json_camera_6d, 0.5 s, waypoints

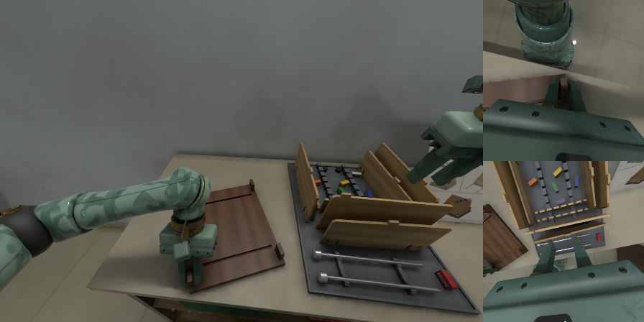R 341 29 306, 2 66 76, 99 7 -9, 34. L -115 262 381, -3 98 19, -100 -4 6, 18. Base. Head 0 39. Camera 1260, 0 -78 -63
{"right": {"position": [0.341, 0.029, 0.306], "rotation": [0.106, -0.753, 0.650, 0.994, 0.066, -0.085], "gripper": 0.034}, "left": {"position": [-0.115, 0.262, 0.381], "rotation": [-0.069, 0.190, -0.979, -0.997, -0.039, 0.063], "gripper": 0.018}, "base": [0.000, 0.000, 0.000], "head": [0.002, 0.681]}

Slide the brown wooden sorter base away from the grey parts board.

{"right": {"position": [0.342, 0.029, 0.305], "rotation": [0.106, -0.753, 0.650, 0.994, 0.066, -0.085], "gripper": 0.034}, "left": {"position": [-0.109, 0.266, 0.376], "rotation": [-0.322, 0.159, -0.933, -0.932, -0.227, 0.283], "gripper": 0.000}, "base": [0.000, 0.000, 0.000], "head": [0.002, 0.681]}
